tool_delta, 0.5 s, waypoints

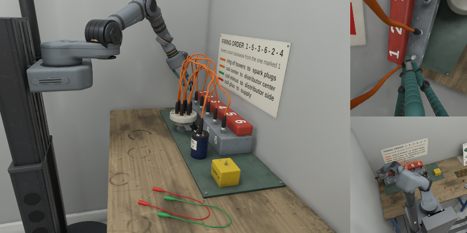R 94 345 1340, 50 87 6, -34 26 -90, 20. Base. Camera 515, 1 37 93, 100 -3 0

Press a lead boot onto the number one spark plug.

R495503510500500500490 B500500500
